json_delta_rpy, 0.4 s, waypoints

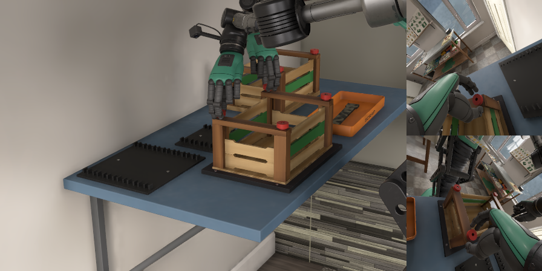R 520 -131 159, -1 0 -100, -72 69 1, 36, tips 15 21 124, 24 72 125, 6 72 125, -10 40 66, -21 40 59. L 518 120 159, -1 -1 -100, 25 -97 0, 35, tips 16 -22 125, 23 -72 126, 7 -72 125, -10 -40 66, -21 -39 60. Base. Camera -284 1435 667, 51 -79 -35, -84 -54 -3

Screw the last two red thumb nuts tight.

{"right": {"position": {"x": 1.0, "y": 1.3, "z": -3.2}, "rotation": {"roll": -0.1, "pitch": -0.1, "yaw": 0.0}, "grip": 0.07, "thumb": {"thumb_x": 0.0, "thumb_y": 8.3, "thumb_z": -0.9}, "index": {"index_x": 0.1, "index_y": -6.7, "index_z": -0.8}, "middle": {"middle_x": 0.0, "middle_y": -8.0, "middle_z": -0.8}, "ring": {"ring_x": -0.1, "ring_y": -0.8, "ring_z": -0.5}, "little": {"little_x": -0.5, "little_y": -0.1, "little_z": -0.7}}, "left": {"position": {"x": 2.8, "y": -0.6, "z": -1.7}, "rotation": {"roll": -0.2, "pitch": -0.2, "yaw": -0.3}, "grip": 0.07, "thumb": {"thumb_x": 0.8, "thumb_y": -18.2, "thumb_z": -3.9}, "index": {"index_x": -0.9, "index_y": 11.1, "index_z": -1.9}, "middle": {"middle_x": -1.0, "middle_y": 10.0, "middle_z": -1.9}, "ring": {"ring_x": 0.0, "ring_y": 0.0, "ring_z": -2.0}, "little": {"little_x": 1.0, "little_y": 0.0, "little_z": -2.0}}, "base": {"forward": 0.1, "left": 0.0, "turn_left": 0.0}}
